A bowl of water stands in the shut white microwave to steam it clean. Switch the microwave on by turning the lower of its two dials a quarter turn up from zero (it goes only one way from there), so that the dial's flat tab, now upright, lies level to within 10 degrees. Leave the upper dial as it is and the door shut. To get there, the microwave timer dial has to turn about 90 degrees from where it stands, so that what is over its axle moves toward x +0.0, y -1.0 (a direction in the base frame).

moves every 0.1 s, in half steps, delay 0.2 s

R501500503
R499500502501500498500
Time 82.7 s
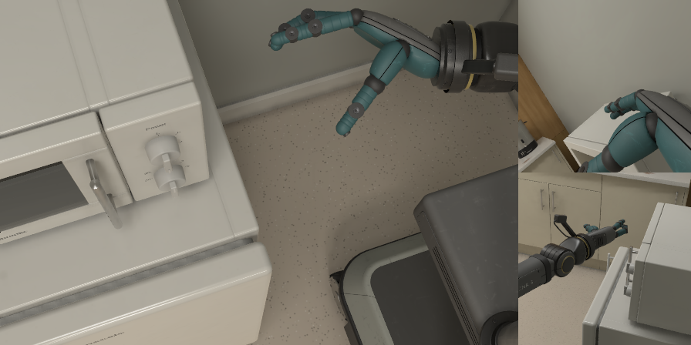C569 R516642327419519444441486580081t513490603i518589604m503590605e647644329

R494504498508500496500
R484512492521498490500
R471526483537494484500
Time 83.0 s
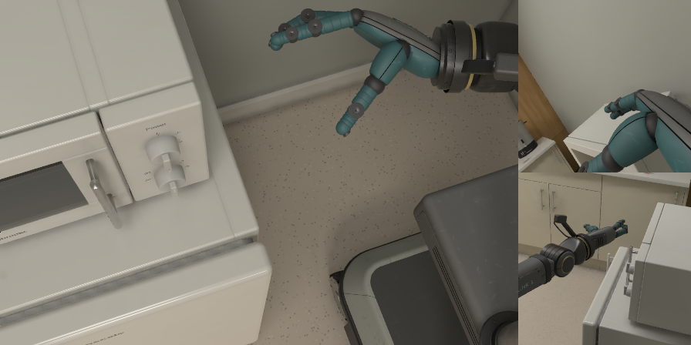C569 R515642327419519444441486580081t513490603i518589604m503590605e647644329

R459540475554492476500
R448552470572488468500
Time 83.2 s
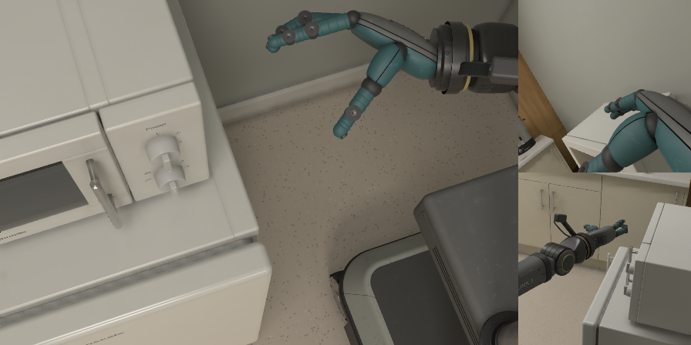C569 R515643326420523445441484579081t513490603i518589604m503590605e646644329

R439566465586482461500e422476484
R434580461599476455500
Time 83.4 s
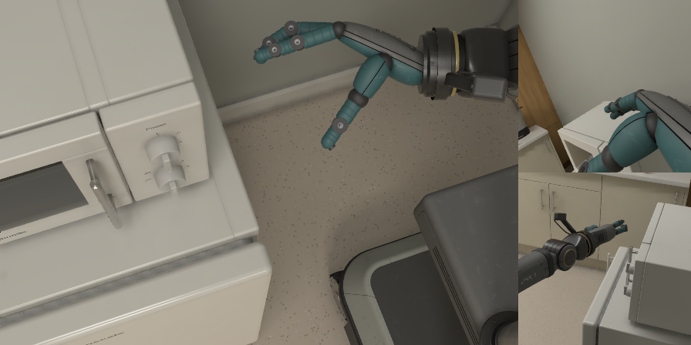C569 R511646324423536447438477575081t513490603i518589604m503590605e643642329

R433592463610470450500
R434602466620462445500
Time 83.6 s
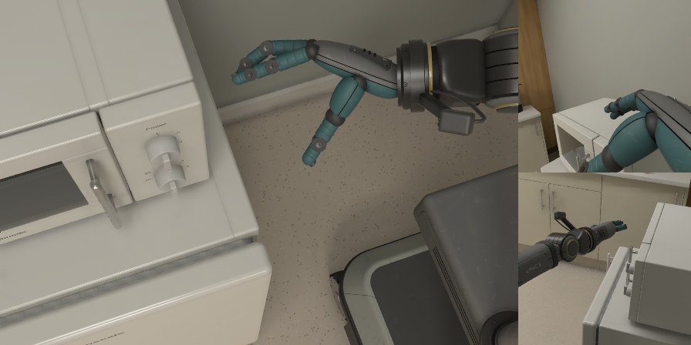C569 R507652321430556455432467565081t513490603i518589604m503590605e636640328

R436608470626454440500
R441612473630448435500
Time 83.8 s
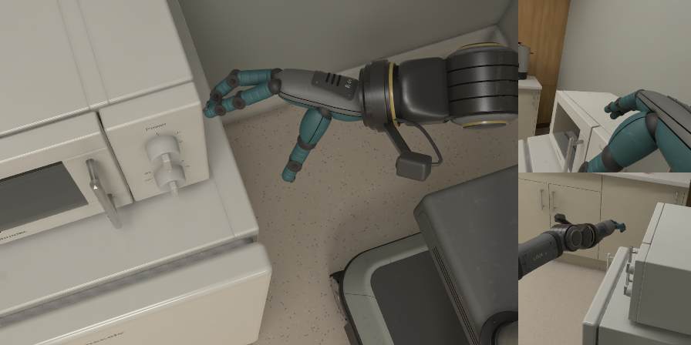C569 R501661318443577471422460548081t513490603i518589604m503590605e628638326

R448612477630442430500
R453610481628436427500
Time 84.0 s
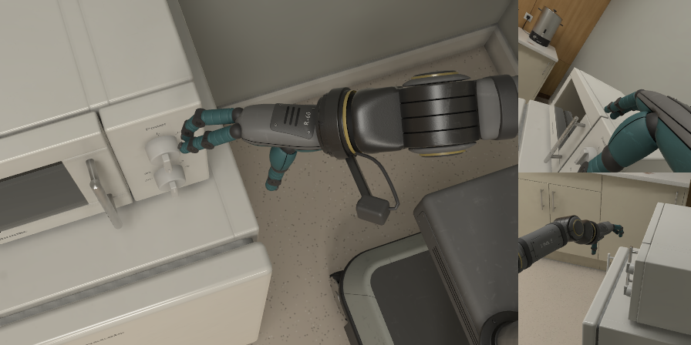C569 R496671316460592496410462522081t513490603i518589604m503590605e617638323

R458606484623432423500
R465602484616432419500e373564456
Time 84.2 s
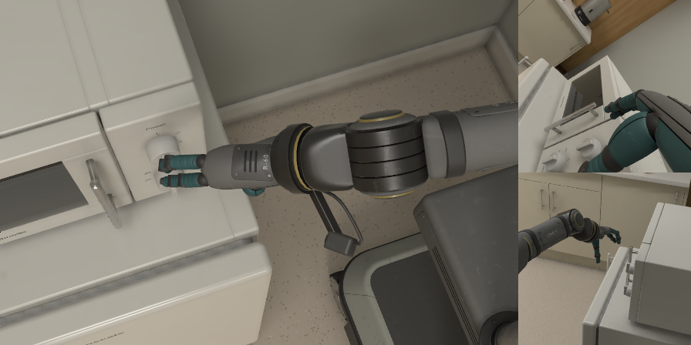C569 R492680315477593528403478494081t513490603i518589604m503590605e605639320

R471596486610432417500
R479592488600436415500
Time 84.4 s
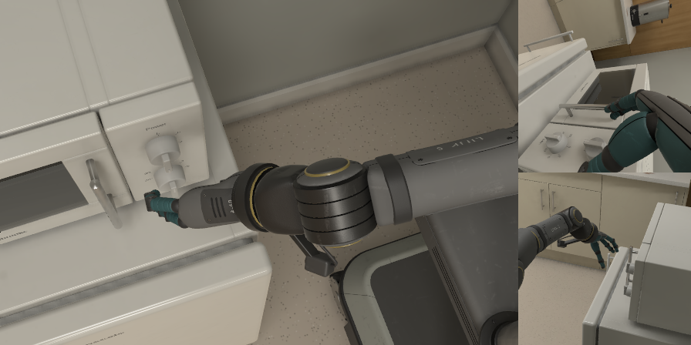C569 R488689314489581558404507472081t513490603i518589604m503590605e594643315

R484586487590440416500
R492580487580448416500
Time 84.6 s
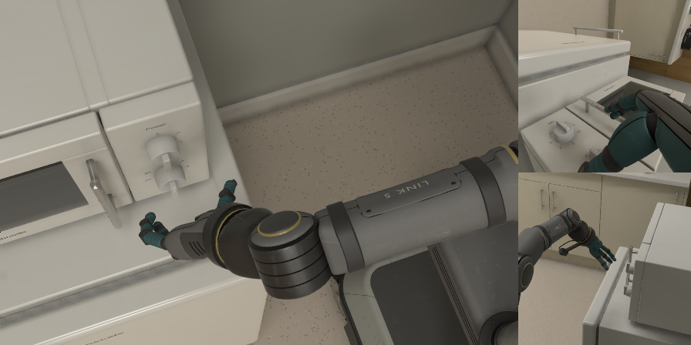C569 R485697314493560580417541462081t513490603i518589604m503590605e583649312

R496574488569454421500e433596463
R502568489560462424500e447594472
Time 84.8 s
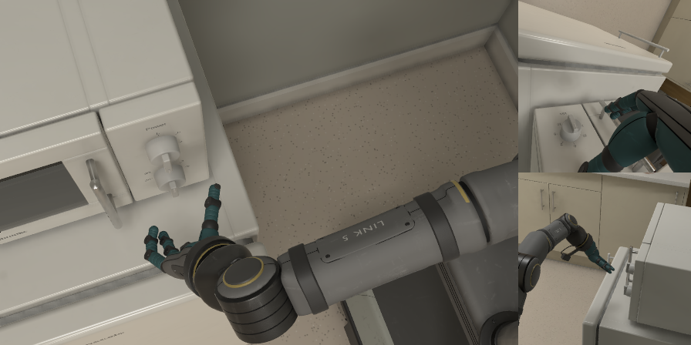C569 R483704313489538592438570464081t513490603i518589604m503590605e575656308

R507562493550468432500e456586476
R511552495542474441500e468572476
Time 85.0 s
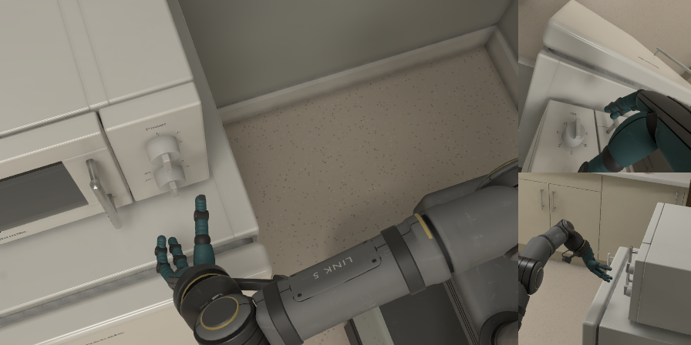C569 R483710312483520596462589475081t513490603i518589604m503590605e569665304

R511544495532480452500e477562480
R509532497524486461500
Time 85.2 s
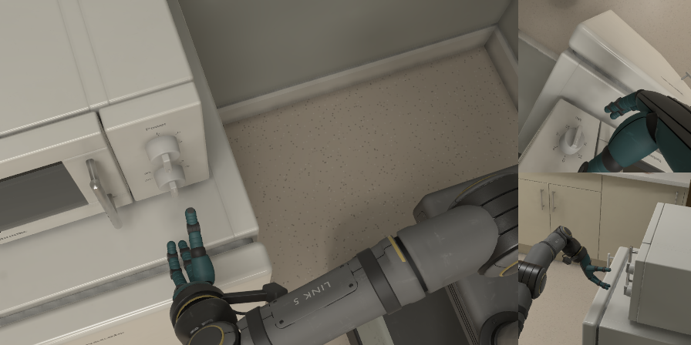C569 R483716311476509597484598487081t513490603i518589604m503590605e565672302

R507522500516492472500
R506510502
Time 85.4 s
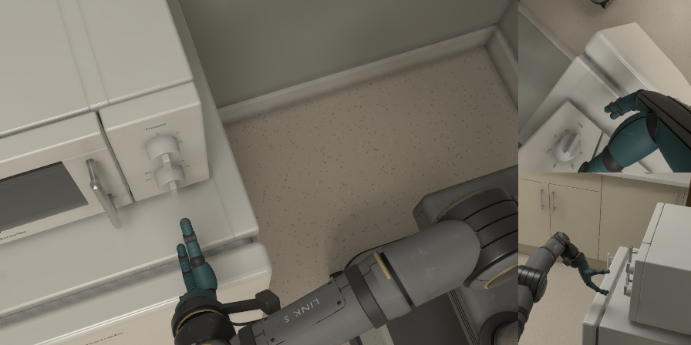C569 R483719310470503595501600497081t513490603i518589604m503590605e563678300

R503504502
hold
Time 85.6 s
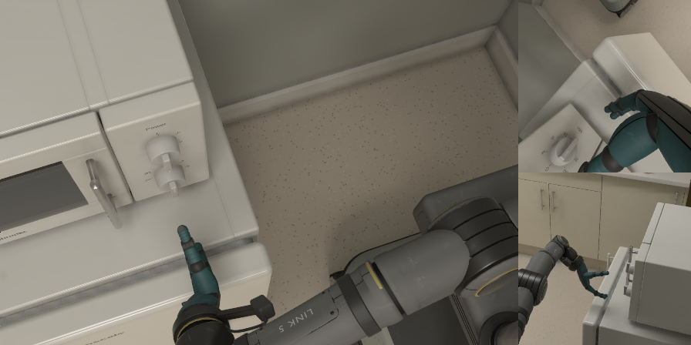C569 R484722310468500595511599503081t513490603i518589604m503590605e562681299

hold
hold
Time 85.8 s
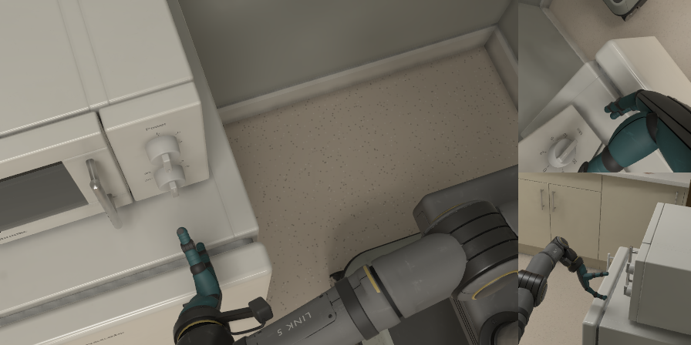C569 R484722310467500594513599505081t513490603i518589604m503590605e562682299

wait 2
R502498504
R503496507
hold
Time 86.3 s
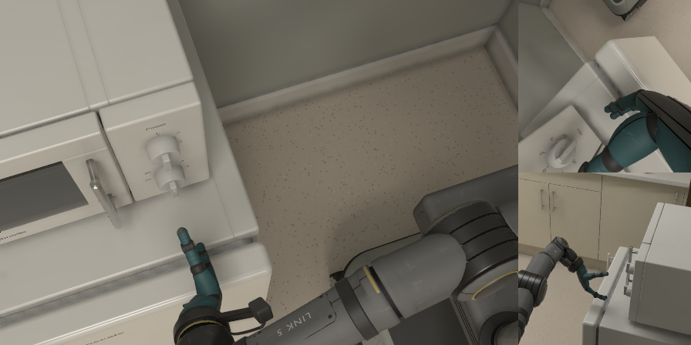C569 R484723310467500594513599505081t513490603i518589604m503590605e562682299

R502498504
hold
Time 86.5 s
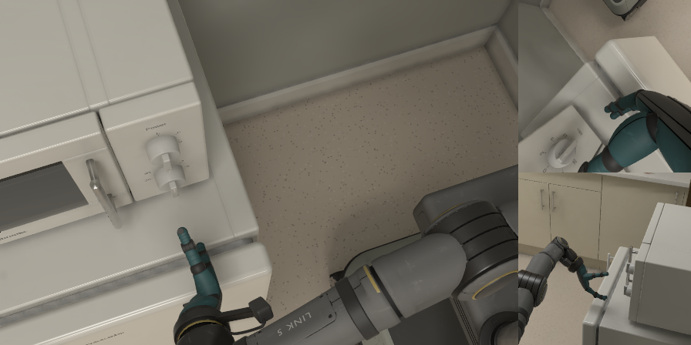C569 R484722310467500594513599505081t513490603i518589604m503590605e562682299

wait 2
R497498519t500505501i500495501m500495500
R490498537
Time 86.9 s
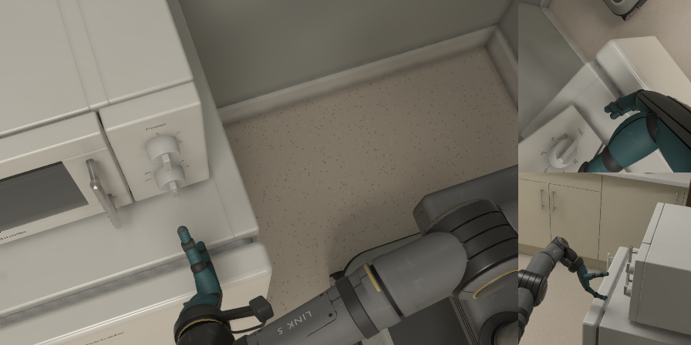C569 R484722310467500594513599505081t513490603i518589604m503590605e562682299

R485496552i500495501m500495500
R483498558t500506500i500495500m500495500
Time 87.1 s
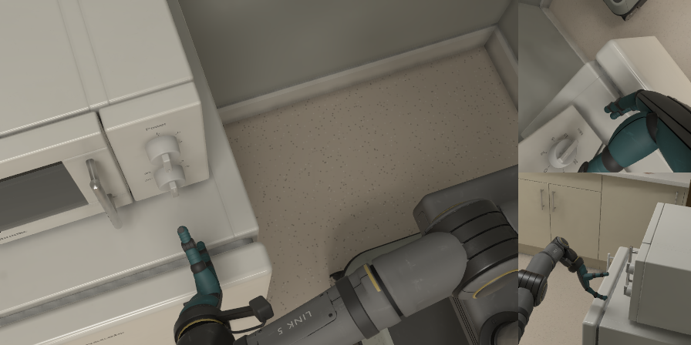C569 R484722310467500594513599505081t513491604i518588605m503589605e562682299

R484498557498498499500t500506500i500495500m500495500
R485498555t500505500i500496500m500495500
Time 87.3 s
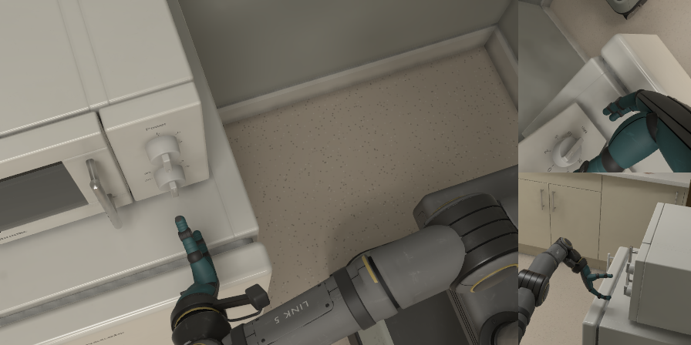C569 R483722314467500594513599505077t513494604i518584605m503585605e561681301

R486498551t500505500i500496500m500495500
R484498549500500500500t500506500i500496500m500495500
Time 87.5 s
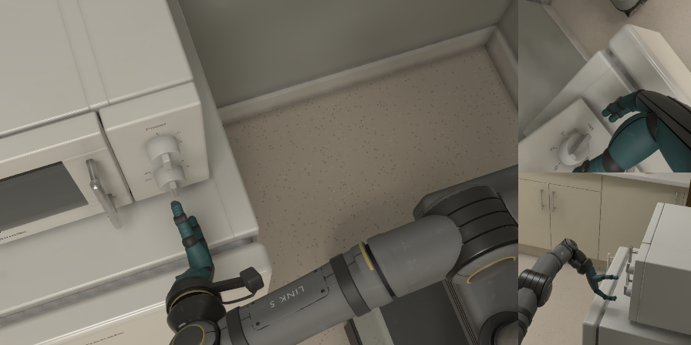C569 R481722319467500594513599505070t513498604i518580606m503582605e561680303

R487498542t500506500i500496500m500495500
R490498534t500505500i500496500m500495500
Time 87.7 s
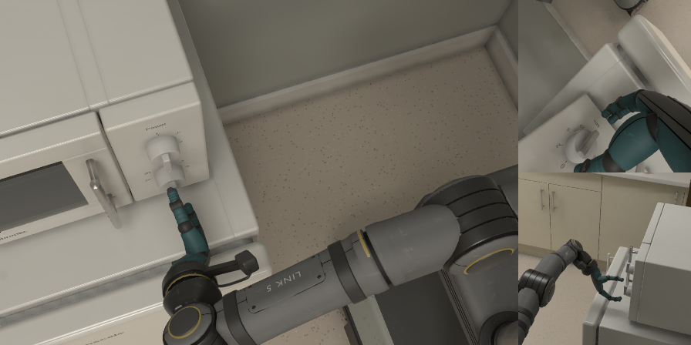C569 R480722324467500594513599504065t513501604i518578606m504579605e560679305

R496498521t500505500i500496500m500495500
Rt500505500i500496500m500495500
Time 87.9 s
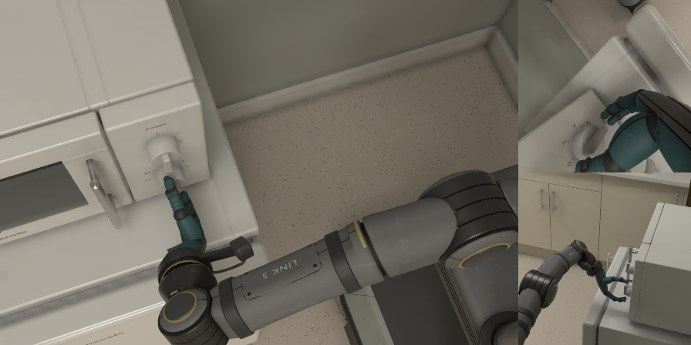C569 R478722327467500594513599504058t513505604i518575605m504576605e560680307

R501500506t500505500i500496500m500495500
Rt500504500i500496500m500495500
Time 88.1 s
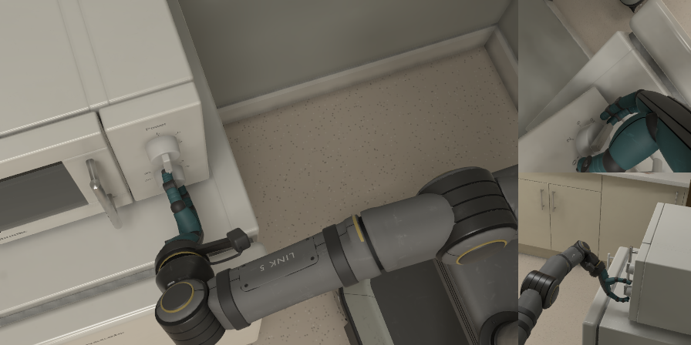C569 R477722329467500594513599504053t513507604i518573605m504573605e560680308

Rt500504500i500495500m500495500
Rt500504500i500495500m500495500
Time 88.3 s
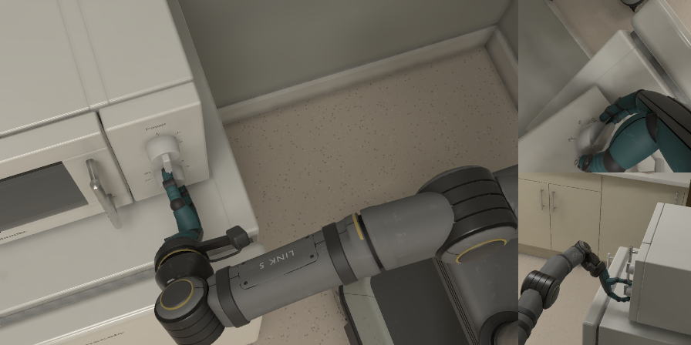C569 R477722330467500594513599504048t513510604i518571605m504570605e559680308

Rt500504500i500495500m500495500
Rt499500500i500495500m500495500
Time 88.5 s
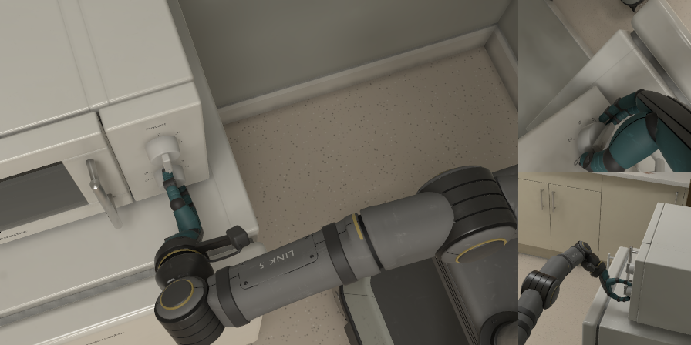C569 R477722330467500594513599504043t513512604i518568605m504567605e559680308

Rt500499500i500495500m500495500
Ri500494500m500495500
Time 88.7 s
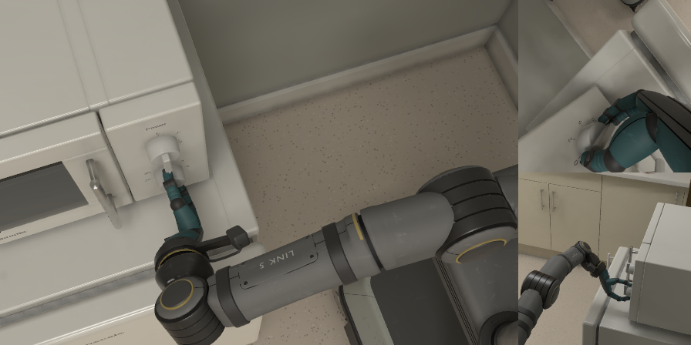C569 R477722330467500594513599505038t513514605i518565605m504564605e559680308

Rt500499500i500494500m500497500
Rt500506499i500496499
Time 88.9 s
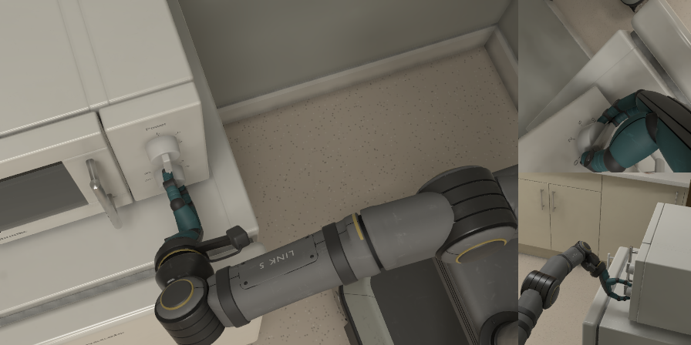C569 R477722330467500594513599504036t513513605i518562606m504560605e559680308

Rt501517497i500490497m500496498
Rt502526494i499484495m500492497
Rt502527493i499483495m500491497
Rt503527492i499481494m500490496
hold
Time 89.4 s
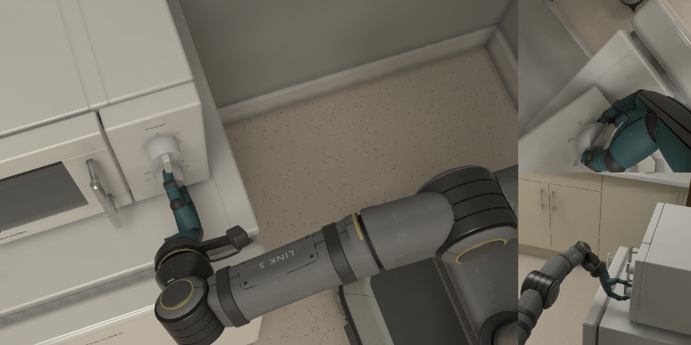C569 R477722330467500594513599504031t512516604i518559605m503559605e559680308

R501498503499500502500
R501498503496500509500m501490497
R501498503493500522500
R501500503487500534500
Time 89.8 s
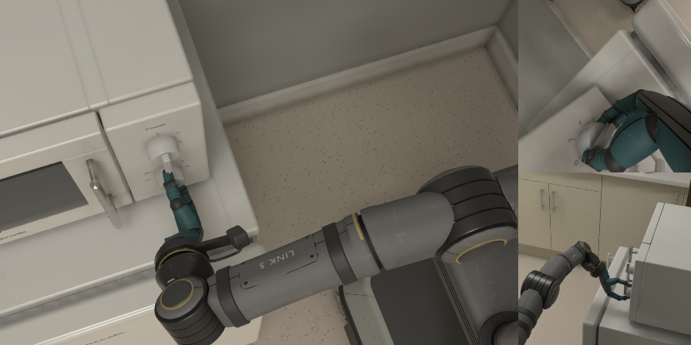C569 R477722330467500594513599505031t512516604i518559605m503559605e559680308

R501500503484500542500
R501498503483500547500
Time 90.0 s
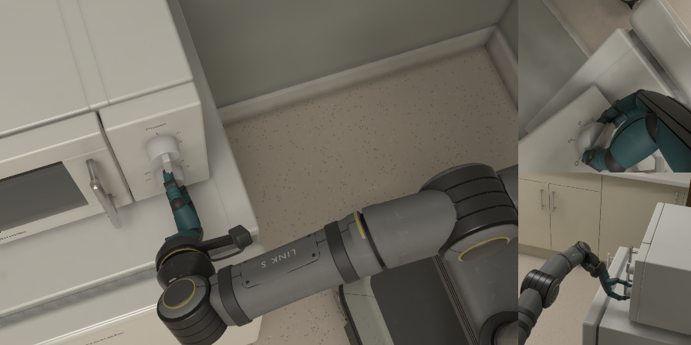C569 R477722330467500594509600503031t512516604i518559605m504559605e560678308

R501498503483500547500
R502498501483500547500
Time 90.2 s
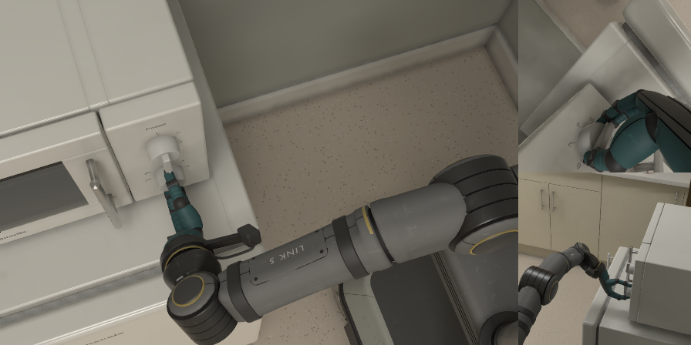C569 R477722330467500594497600499031t510516604i518559605m504559605e562673309

R502498501483500547500
R501498503483500547500t507527492m500489496
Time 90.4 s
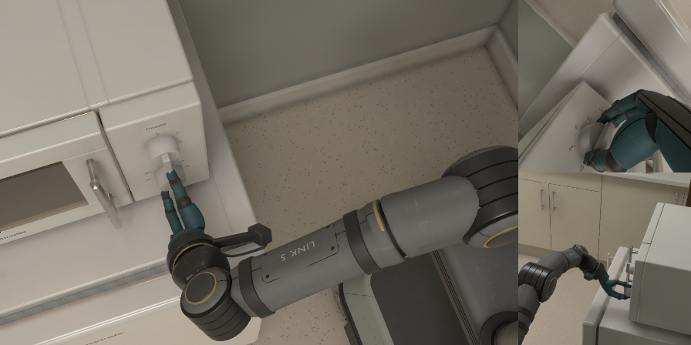C569 R477722330467500594483598494031t510516604i518559605m504559605e565669310

R501498503482500548500
R501498503482500548500
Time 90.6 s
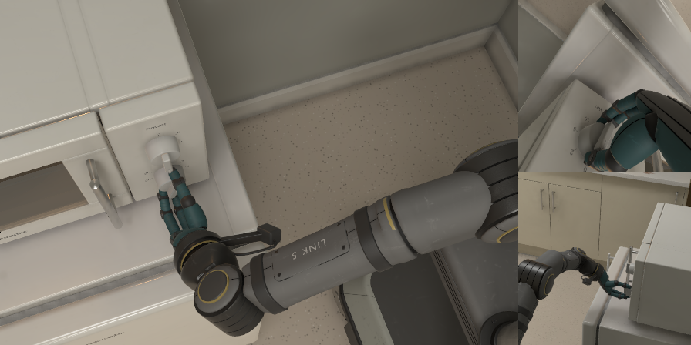C569 R477722330467500594470595490031t510516604i518559605m504559605e567665310

R502498501481500547500
R502498501482500546500t508527492
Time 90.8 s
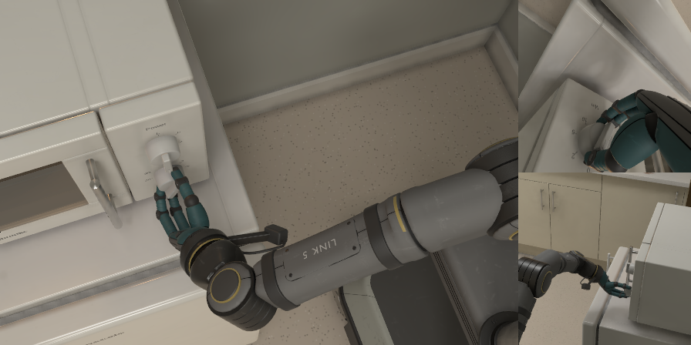C569 R477722330467500594457589485031t510516604i518559605m504559605e569663310

R502498501483500547500
R502500504483500547500
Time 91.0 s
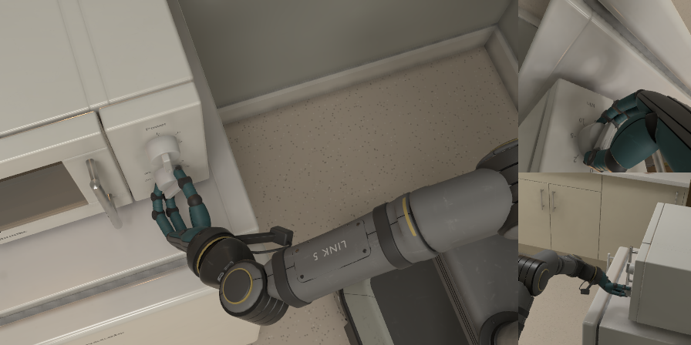C569 R477722330467500594445581481031t510516604i518559605m504559605e571661309

R503500502482500548500
R503500502482500548500
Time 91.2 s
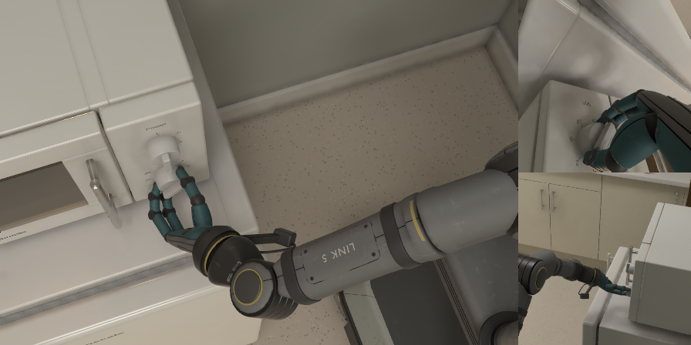C569 R477722330467500594435572477031t511516604i518559605m504559605e572659309

R503500502482500548500
R502500504482500548500
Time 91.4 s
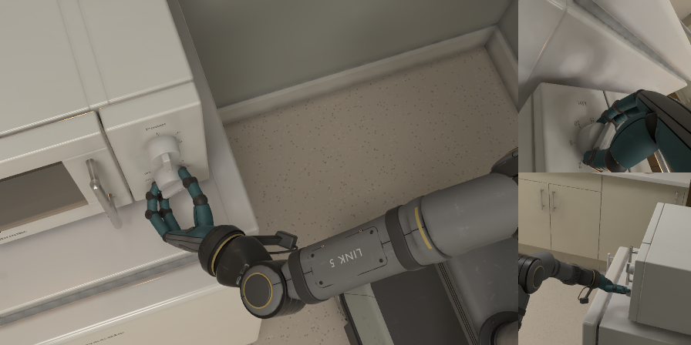C569 R477722330466500594426562473031t511516604i518559605m504559605e573659308

R503500502482500548500t509527492
R503500502483502547500
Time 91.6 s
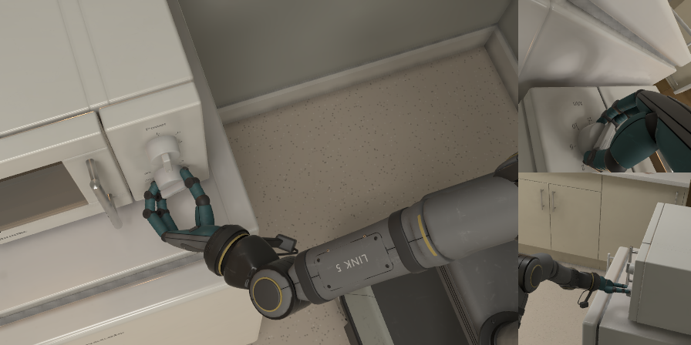C569 R477722330466500594418549471031t511516604i518559605m504559605e574658307

R503500502483502547500
R503500502485500541500
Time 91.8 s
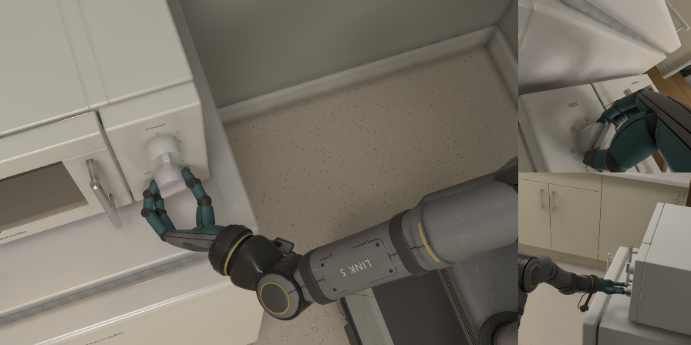C569 R477722330466500594412536468031t511516604i518559605m504559605e574659306

R503500502487500534500
R503500502493500522500
